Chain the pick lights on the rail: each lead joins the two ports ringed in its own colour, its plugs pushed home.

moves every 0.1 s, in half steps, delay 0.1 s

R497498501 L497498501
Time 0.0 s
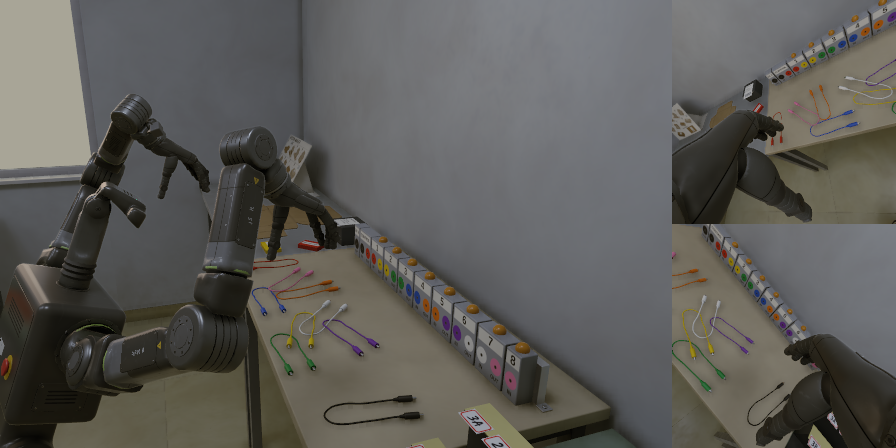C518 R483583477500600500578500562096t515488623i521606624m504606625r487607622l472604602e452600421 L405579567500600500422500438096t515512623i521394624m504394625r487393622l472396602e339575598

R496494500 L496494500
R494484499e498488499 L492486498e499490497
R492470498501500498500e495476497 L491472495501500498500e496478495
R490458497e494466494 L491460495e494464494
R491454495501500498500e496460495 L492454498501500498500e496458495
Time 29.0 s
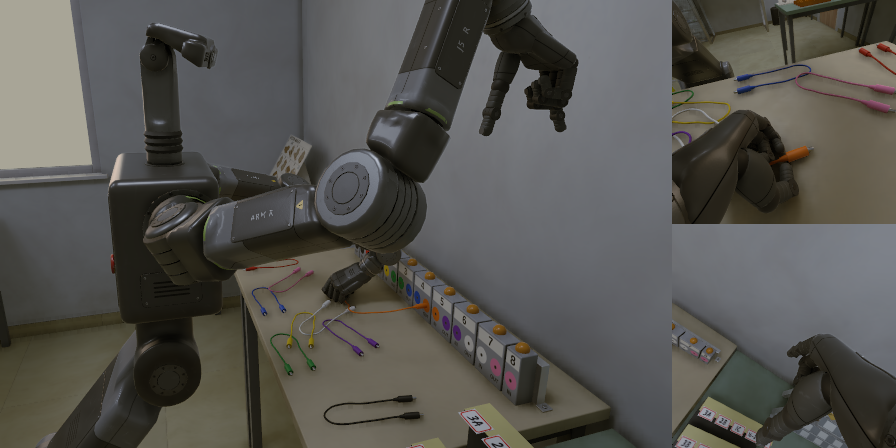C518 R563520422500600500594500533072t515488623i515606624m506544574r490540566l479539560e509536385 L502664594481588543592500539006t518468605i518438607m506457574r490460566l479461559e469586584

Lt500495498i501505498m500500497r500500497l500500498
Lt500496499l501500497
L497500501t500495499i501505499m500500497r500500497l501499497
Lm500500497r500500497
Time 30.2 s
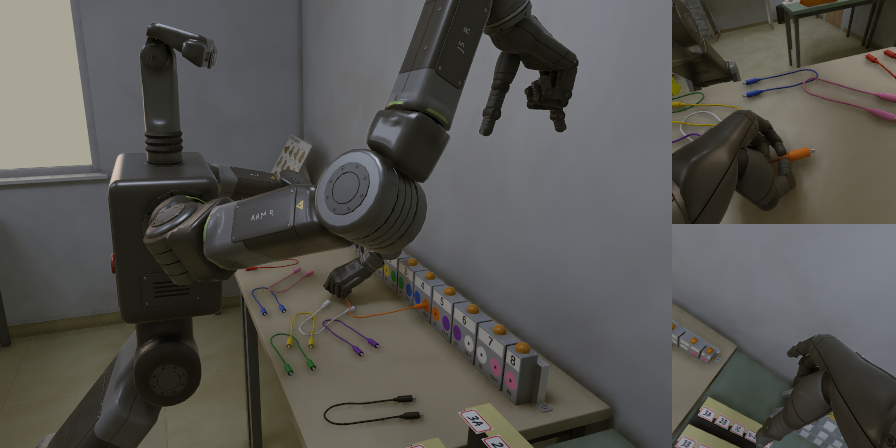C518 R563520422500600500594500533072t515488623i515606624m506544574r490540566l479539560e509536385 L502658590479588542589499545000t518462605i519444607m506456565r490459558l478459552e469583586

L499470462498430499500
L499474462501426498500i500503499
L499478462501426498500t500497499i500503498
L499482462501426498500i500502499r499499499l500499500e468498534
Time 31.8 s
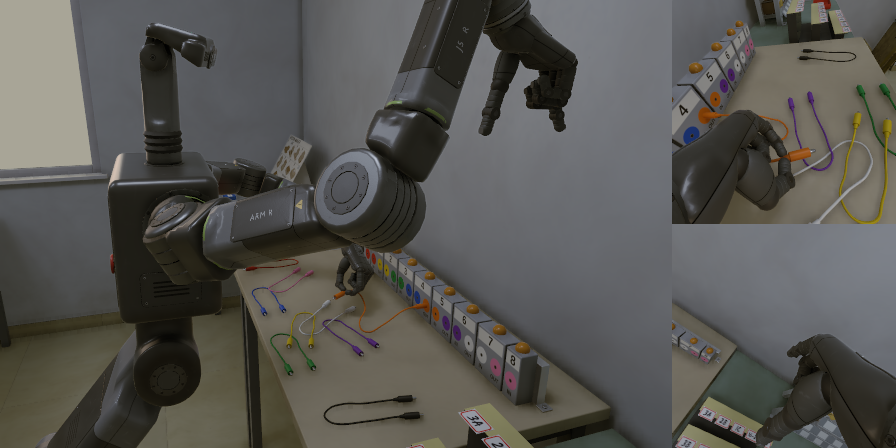C518 R563520422500600500594500533072t515488623i515606624m506544574r490540566l479539560e509536385 L507647559468590469426497567000t518462606i519445608m506455563r490457556l478459551e435579610

L515496472502430501500t501492496e481458512
L514496476500444500500t500493496i501507496e499456506
L512496479500454500500t500494497r500500499
L511496481500458500500t500497499i500504498e510478499
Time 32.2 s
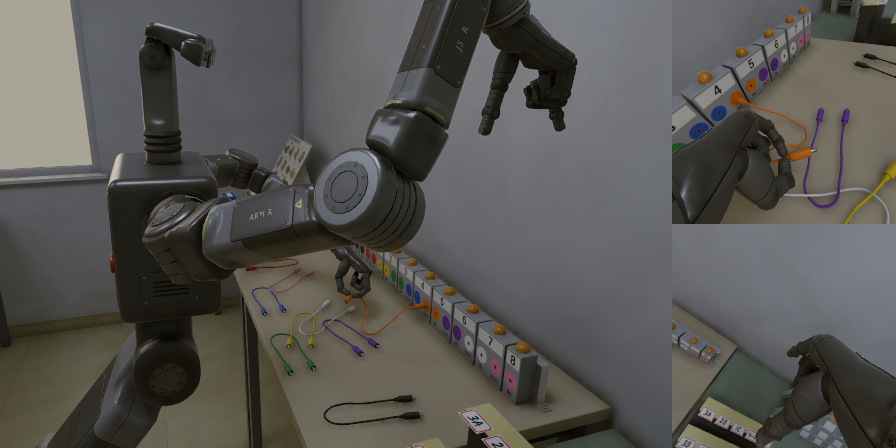C518 R562520422500600500594500533072t515488623i515606624m506544574r490540566l479539560e510536385 L510647554484590460404496528000t517461606i519445608m506455563r490457556l478459551e430573612

L511498481500456500500t501498499i501503499r500501500e500504500
L511498481500454500500t501497498i501503498r500500501e491536499
L509498489500466500500t501495498i501504498r500499500
Li501505498r500499500
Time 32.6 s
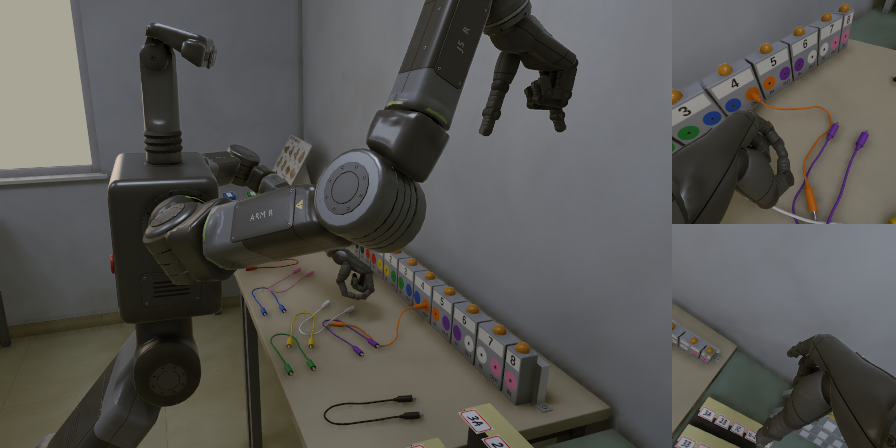C518 R563520422500600500594500533072t515488623i515606624m506544574r490540566l479539560e510536385 L513646549496590457400495500000t518459605i520448607m506455563r490457556l478459551e431573612

L502498501t501494497i501506497r500500499
Lt501493496
Lt500497499i499503499m500499498r500499498l500499499
R494504506502494501500t500506502i500495502 L498486503500496500500t500500499i499500499m500500499r500500499
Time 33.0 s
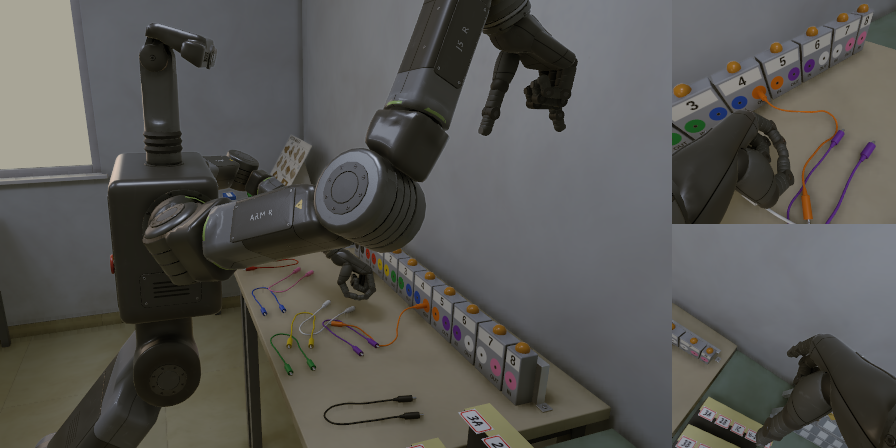C518 R563520422500600500594500533072t515488623i515606624m506544574r490540566l479539560e510536386 L514646549499590457400495493000t518458605i521448607m506455563r490457556l478459551e430575612

R490516517506488501500t500511502i500489502e495510485 L497468510503490499500t500507502i499494500m500501505r500502504l500501501
R480536537510480503500t500511501i500489501e487516471 L495444520504482498500t500512501i499487500m500503508r500504508l501503506
R472556555511476504500t500510499i500488496e485528463 L494426534505474499500t500513502i498487500m500501507r500502510l501502507
R464572572510476506500t500508495i500490491 L491410550507468500500m500500506l501501505
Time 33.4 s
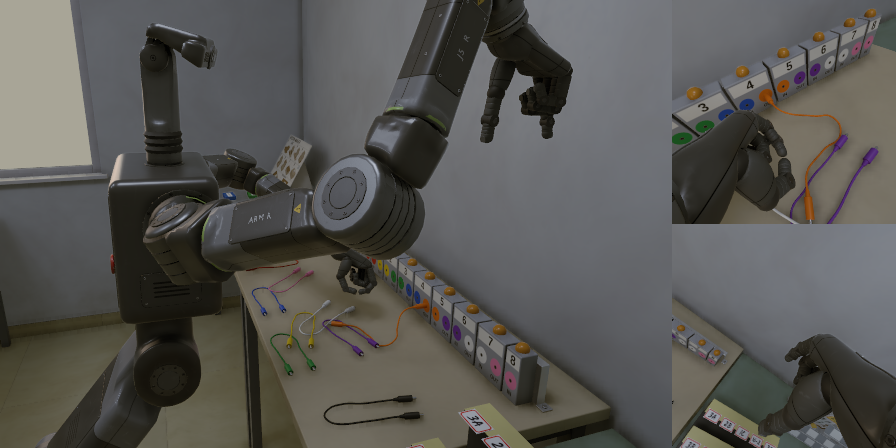C518 R561523425499600503592500540056t515498625i515595626m506544574r490540566l479539560e508538383 L514641551502591458401496487001t518465606i519442607m506456567r490459559l478460552e428574613

R459584585510476506500t500510490i500488484 L491402565507464500500t500503500i499498500m500500505
R457590591510476506500t501512483i501489486 L491404574507462500500r500500501l500500502
R456594593510476506500t501510487i501490492 L491404581509462501500
R456594593510478506500t500511492i501490498 L490416583511460502500l500500502
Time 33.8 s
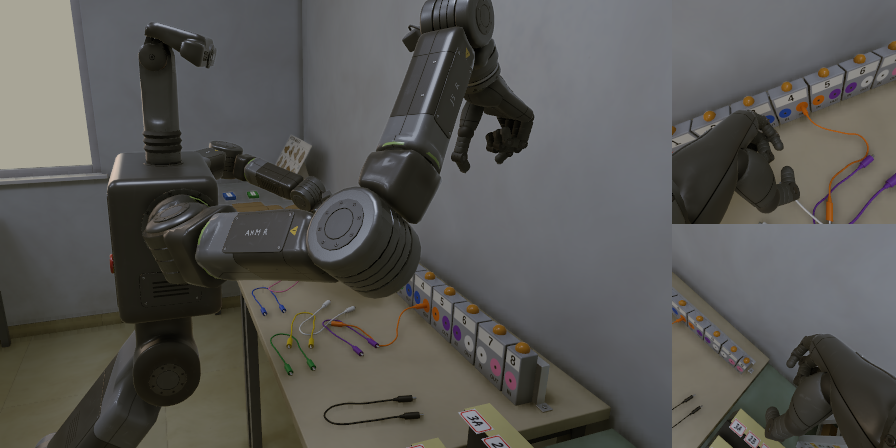C518 R554539441495599509584500554034t516512614i516578610m506544574r490540566l479539560e508547378 L513624562512592463407498464012t518472607i517434607m506457574r490460566l478461558e419567615

R457592591509478508500t501510498i501495500 L492438579511460502500
R457592591509480508500t501510499i501495500 L492472563508464502500
R457592591508480507500t500501499i501496499m500500499l500500499 L497504540506476501500
R460594590508480507500t500508496i502487494m500500497r500500498l500500498 L499518518502488501500
